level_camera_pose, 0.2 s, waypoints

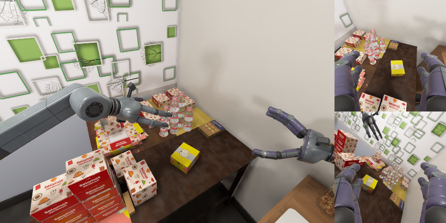R 374 410 417, -81 7 59, 45 -57 69, 151, tips 22 -87 176, 22 87 176, -22 87 176, -22 -87 176. L -67 385 516, 59 54 60, 73 -3 -69, 151, tips 22 88 176, 22 -88 176, -22 -88 176, -22 88 176. Camera 820, 0 60 80, 100 0 0
R594603354419507559545443569151t500500500i500500500m500500500r500500500 L483596379559554560573497431151t500500500i500500500m500500500r500500500

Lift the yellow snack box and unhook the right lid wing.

R593603354419507559544441568151 L485598380558556559573496431151
